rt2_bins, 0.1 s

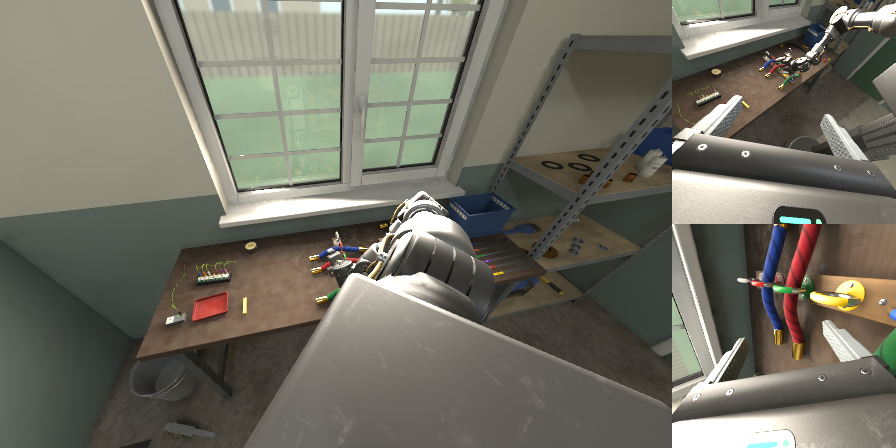R 385 -613 104, 50 -59 -63, -62 26 -74, 103. L 552 42 542, -23 -84 -49, -97 23 5, 110. Camera 90 -75 834, 36 -67 -64, -88 -48 0

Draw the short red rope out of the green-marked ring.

0 133 123 120 128 127 128 93 128 128 128 128 128 128 0
